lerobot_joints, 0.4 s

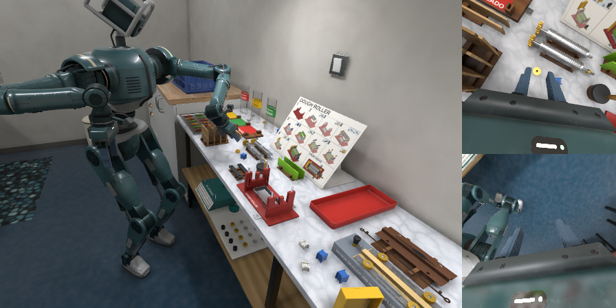R joints 94 96 -91 139 -88 91 12, 270 -347 179, 0 1 -100, 51 -86 -1, 66. L joints 87 21 -108 95 -119 102 -39, 493 178 93, 25 58 -77, 91 -42 -2, 31. Torso joints 402. Base. Camera 908 -841 597, -34 81 -48, 91 41 4
{"right_j1.pos": 93.6, "right_j2.pos": 96.2, "right_j3.pos": -91.1, "right_j4.pos": 139.2, "right_j5.pos": -88.0, "right_j6.pos": 91.3, "right_j7.pos": 12.1, "right_grip.pos": 60, "left_j1.pos": 86.5, "left_j2.pos": 21.4, "left_j3.pos": -108.1, "left_j4.pos": 94.5, "left_j5.pos": -119.2, "left_j6.pos": 102.4, "left_j7.pos": -39.1, "left_grip.pos": 28, "t1.pos": 402.2, "forward.pos": 0.0, "left.pos": 0.0, "turn_left.pos": 0.0}

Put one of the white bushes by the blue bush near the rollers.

{"right_j1.pos": 94.0, "right_j2.pos": 96.2, "right_j3.pos": -91.8, "right_j4.pos": 139.3, "right_j5.pos": -88.3, "right_j6.pos": 91.1, "right_j7.pos": 12.2, "right_grip.pos": 60, "left_j1.pos": 97.4, "left_j2.pos": 35.1, "left_j3.pos": -112.3, "left_j4.pos": 109.1, "left_j5.pos": -116.4, "left_j6.pos": 100.2, "left_j7.pos": -43.2, "left_grip.pos": 31, "t1.pos": 404.0, "forward.pos": 0.1, "left.pos": 0.1, "turn_left.pos": 0.0}
